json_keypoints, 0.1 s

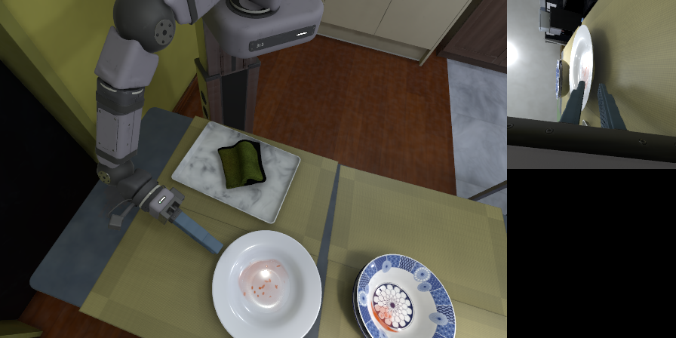R 493 -298 792, 81 47 -34, -29 -18 -94, 25. Camera 627 -312 1395, -40 27 -88, 45 89 7
{"arm": {"points": [395.2, -354.9, 832.6, 499.3, -294.3, 812.6, 486.2, -302.3, 770.5]}}

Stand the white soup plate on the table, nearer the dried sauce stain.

{"arm": {"points": [412.5, -344.9, 829.8, 516.7, -284.5, 809.6, 503.6, -292.7, 767.5]}}
